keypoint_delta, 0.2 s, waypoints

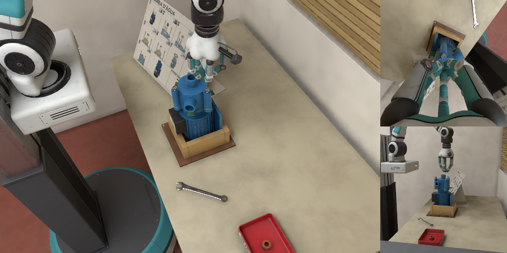R -7 643 691, -5 100 5, -98 -6 17, 8, tips 0 -12 147, 12 -4 148, 7 10 147, -8 10 148, -11 -3 147. Base. Camera 973, -6 78 62, 100 8 0

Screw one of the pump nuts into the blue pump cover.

R500515499495499501504499501t500501500i499501499m499499500r501499499l501500500 B500500500
